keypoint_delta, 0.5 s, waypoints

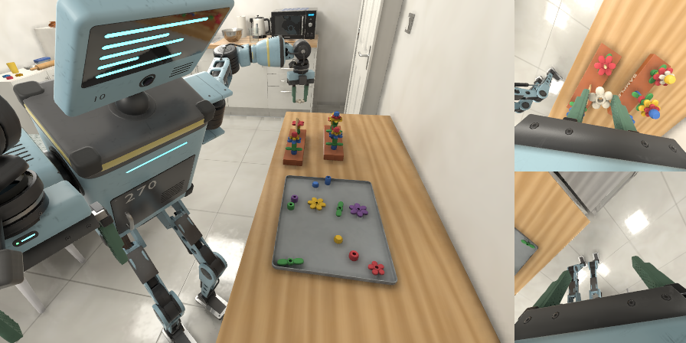R -239 284 171, 0 100 0, -64 0 -77, 110. L 174 424 1142, 1 100 -1, 99 -1 10, 40. Base. Camera 1429, -3 58 81, 100 5 0

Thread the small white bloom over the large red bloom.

R501500500 L500542538495500500505500500 B500500500
